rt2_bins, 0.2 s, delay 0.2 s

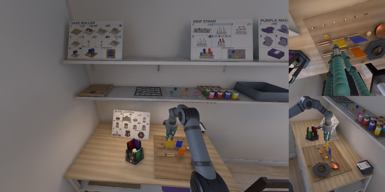R 649 -24 154, 0 1 -100, 48 -88 -1, 32. Base. Camera 31 173 918, 88 5 -47, 5 -100 0

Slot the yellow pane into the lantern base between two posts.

0 128 126 127 129 128 129 191 128 128 128
